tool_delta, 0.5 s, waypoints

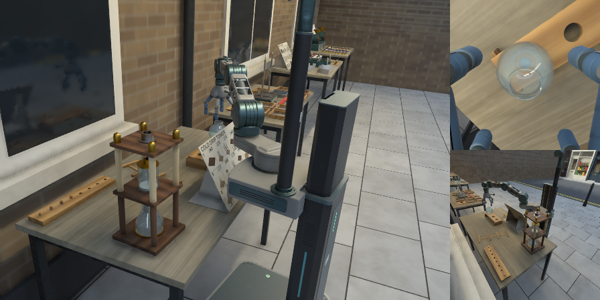R 2 608 1979, 0 100 0, -98 0 18, 129, tips 0 -74 158, 74 0 157, 0 74 158, -74 0 158. Base. Camera 835, 2 39 92, 100 -6 0

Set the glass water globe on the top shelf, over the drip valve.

R500500612500500500501t500500500i500500500m500500500r500500500 B500500500
